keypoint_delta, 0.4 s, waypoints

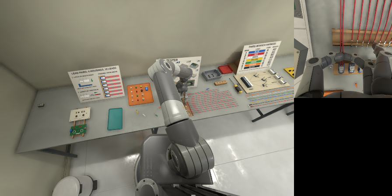R 306 954 622, 3 100 -8, 18 -8 -98, 0, tips 0 -9 159, 30 95 176, 0 8 162, -30 94 176. Base. Camera 985, 0 85 53, 100 0 0

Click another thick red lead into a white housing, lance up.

R494500499500500498500500498t500516488i500501500m500472478r500501500 B500500500
